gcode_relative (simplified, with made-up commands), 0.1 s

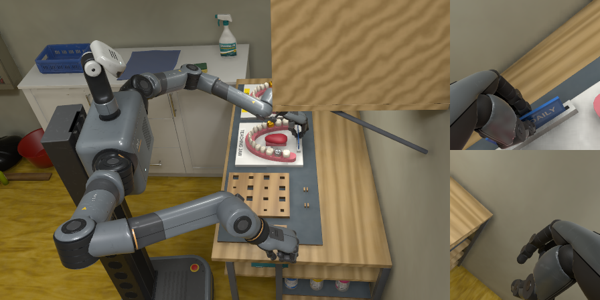R 539 -429 331, 0 -1 -100, 100 -1 0, 13, tips 17 26 123, 25 66 125, 6 44 75, -13 40 67. L 699 324 70, 6 -1 -100, -99 9 -6, 0, tips 17 -38 123, 24 -53 124, 6 -54 124, -14 -43 56. Camera 473 -1008 1270, -6 73 -69, 100 -1 -9

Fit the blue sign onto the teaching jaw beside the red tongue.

T1 G91 G1 X0.0 Y0.0 Z0.0 A0.0 B0.0 C0.0 S13.0
T2 G91 G1 X0.1 Y0.1 Z-4.0
